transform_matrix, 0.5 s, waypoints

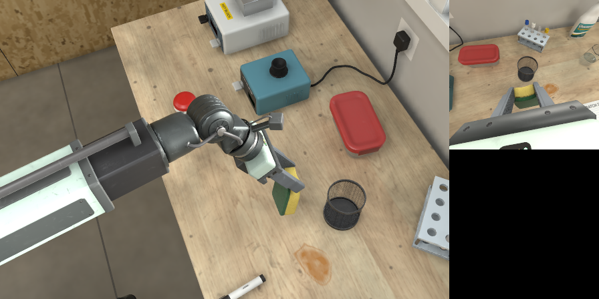R 86 -738 178, -21 -54 -82, -98 10 19, 47. Camera -337 -502 1077, 51 -12 -85, -35 -94 -7
matrix: 0.022 -0.977 -0.211 0.086 -0.839 0.097 -0.536 -0.738 0.544 0.188 -0.818 0.178; gripper: 0.047

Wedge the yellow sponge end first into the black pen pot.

matrix: -0.191 -0.956 -0.224 0.040 -0.673 0.294 -0.678 -0.835 0.714 0.021 -0.700 0.208; gripper: 0.046
